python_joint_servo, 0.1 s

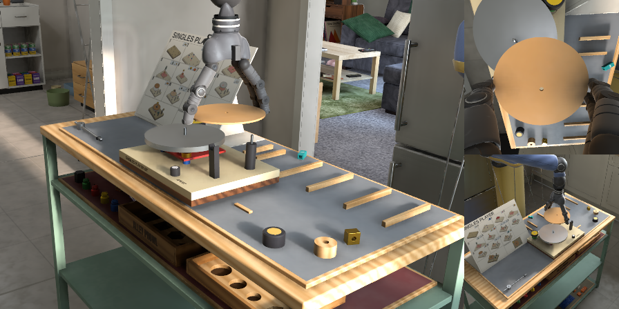R joints 108 50 -118 102 -74 9 -32, 753 -372 171, -2 1 -100, -99 13 2, 152, tips 0 -97 174, 15 95 176, -15 95 176. Torso joints 804. Base. Camera 1515 589 500, -59 -73 -33, -78 62 3
arm.servo_j([1.877, 0.869, -2.066, 1.783, -1.284, 0.158, -0.555])
arm.gripper.move(0.152)
arm.move_thumb(0.000, -0.097, 0.174)
arm.move_index(0.015, 0.095, 0.176)
arm.move_middle(-0.015, 0.095, 0.176)
torso.move(0.804)
base.move(0.000, 0.000, 0.000)

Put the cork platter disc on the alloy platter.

arm.servo_j([1.882, 0.890, -2.073, 1.712, -1.298, 0.160, -0.638])
arm.move_thumb(0.000, -0.089, 0.177)
arm.move_index(0.015, 0.088, 0.178)
arm.move_middle(-0.015, 0.089, 0.178)
